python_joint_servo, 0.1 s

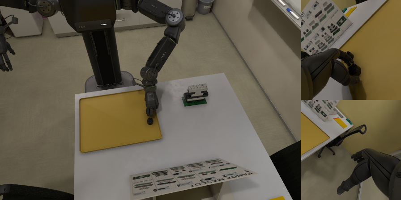R joints 27 107 -7 128 93 -66 38, 409 -352 1057, 0 0 -100, 100 0 0, 81, tips 13 -10 103, 18 89 104, 3 90 105, -11 90 102, -24 88 86. L joints 91 45 -118 93 49 -41 71, 597 220 776, 0 0 -100, -100 5 0, 39, tips 12 -13 104, 20 -66 105, 6 -65 105, -8 -34 56, -18 -33 50. Torso joints 639. Base. Camera 1183 98 1709, -57 12 -81, 20 98 1
right.servo_j([0.470, 1.873, -0.122, 2.231, 1.631, -1.151, 0.656])
right.gripper.move(0.081)
right.move_thumb(0.013, -0.010, 0.103)
right.move_index(0.018, 0.089, 0.104)
right.move_middle(0.003, 0.090, 0.105)
right.move_ring(-0.011, 0.090, 0.102)
right.move_little(-0.024, 0.088, 0.086)
left.servo_j([1.587, 0.790, -2.066, 1.626, 0.851, -0.721, 1.238])
left.gripper.move(0.039)
left.move_thumb(0.012, -0.013, 0.104)
left.move_index(0.020, -0.066, 0.105)
left.move_middle(0.006, -0.065, 0.105)
left.move_ring(-0.008, -0.034, 0.056)
left.move_little(-0.018, -0.033, 0.050)
torso.move(0.639)
base.move(0.000, 0.000, 0.000)

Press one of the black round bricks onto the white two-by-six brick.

left.servo_j([1.577, 0.788, -2.065, 1.621, 0.840, -0.716, 1.245])
left.gripper.move(0.040)
left.move_thumb(0.013, -0.013, 0.104)
left.move_index(0.019, -0.065, 0.105)
left.move_ring(-0.008, -0.033, 0.055)
left.move_little(-0.017, -0.033, 0.050)
